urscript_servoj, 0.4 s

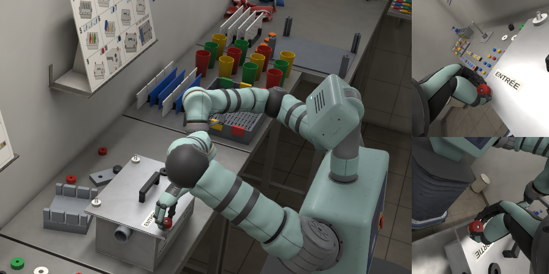R joints 77 57 -53 101 -91 100 90, 434 -115 162, 0 -1 -100, -49 87 -1, 22, tips 12 22 104, 20 56 105, 5 56 104. L joints 125 41 -105 109 -119 121 -60, 437 114 161, 0 0 -100, -21 -98 0, 20, tips 13 -23 104, 20 -54 106, 4 -57 106. Torso joints 228. Base. Camera -36 1379 1256, 25 -81 -53, -93 -36 11
servoj([1.3497, 0.9998, -0.9177, 1.7621, -1.5938, 1.7391, 1.5711]) # right
rq_move(186) # right
set_thumb([0.012, 0.022, 0.104]) # right
set_index([0.020, 0.056, 0.105]) # right
set_middle([0.005, 0.056, 0.104]) # right
servoj([2.1780, 0.7100, -1.8298, 1.9032, -2.0741, 2.1071, -1.0392]) # left
rq_move(191) # left
set_thumb([0.013, -0.023, 0.104]) # left
set_index([0.020, -0.054, 0.106]) # left
set_middle([0.004, -0.057, 0.106]) # left
set_torso([0.228])
set_base([0.000, 0.000, 0.0000])

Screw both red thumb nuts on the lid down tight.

servoj([1.2109, 1.1058, -0.7911, 1.9954, -1.7447, 1.4289, 2.3165]) # right
rq_move(174) # right
set_thumb([0.012, 0.019, 0.104]) # right
set_index([0.020, 0.057, 0.105]) # right
set_middle([0.005, 0.058, 0.105]) # right
servoj([2.2023, 0.8213, -1.8321, 2.1258, -2.2384, 1.8727, -1.2702]) # left
rq_move(180) # left
set_thumb([0.014, -0.020, 0.104]) # left
set_index([0.020, -0.057, 0.106]) # left
set_middle([0.004, -0.059, 0.106]) # left
